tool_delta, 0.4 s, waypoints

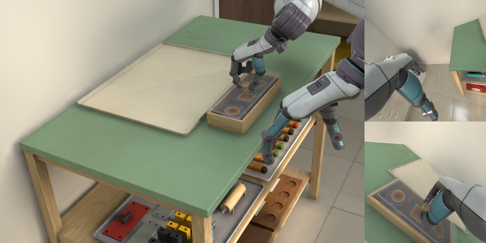R 154 757 1364, -4 100 5, -92 -6 39, 8, tips 22 39 152, 23 78 154, 9 55 79. L 203 586 787, 0 100 0, 99 0 13, 119, tips 22 14 152, 30 -130 154, 6 -130 154. Base. Camera 843, -3 54 84, 100 6 0

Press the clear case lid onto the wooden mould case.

R505501503500502500492t503521493i503480493m500500500 L500500500 B500500500
